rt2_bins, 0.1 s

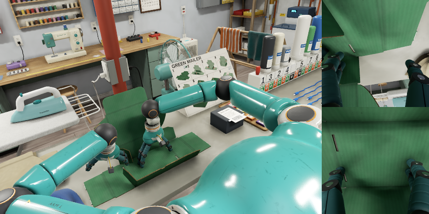R 532 -46 16, 3 1 -100, 5 100 1, 126, tips 0 -76 145, 12 74 147, -12 74 147. L 578 147 57, 45 -4 -89, 30 95 11, 126, tips 0 75 146, 12 -74 146, -12 -74 146. Base. Camera -115 323 674, 73 -47 -49, -59 -80 -9

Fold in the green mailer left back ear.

0 128 128 128 128 128 128 18 128 128 128 128 128 128 128 128 128 130 122 127 128 128 128 0 128 128 128 128 128 128 128 127 128 128 128 128
